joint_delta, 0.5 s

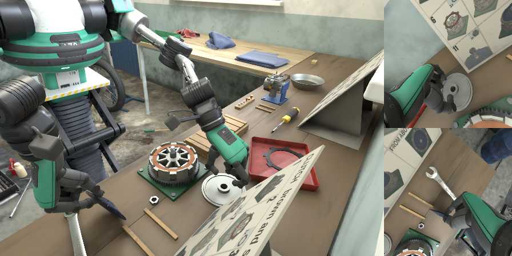R joints 76 49 -73 90 81 -84 131, 523 -138 91, 8 66 -74, -1 -75 -67, 0, tips 15 42 124, 17 54 125, 7 45 63, -10 43 56, -22 42 51. L joints 73 15 -70 59 36 -63 46, 660 111 35, 1 -1 -100, -100 0 -1, 26, tips 16 -18 106, 16 -75 108, 6 -43 74, -10 -40 66, -22 -39 60. Torso joints 232. Base. Camera 858 -232 436, -56 63 -54, 75 67 0

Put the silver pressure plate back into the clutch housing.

R499497500496501502500500t501507498i501494497m500500501r500500500l501499500 L495497499494494507503500t500500500i500500500m500500500r500500500l500500500 B500500500
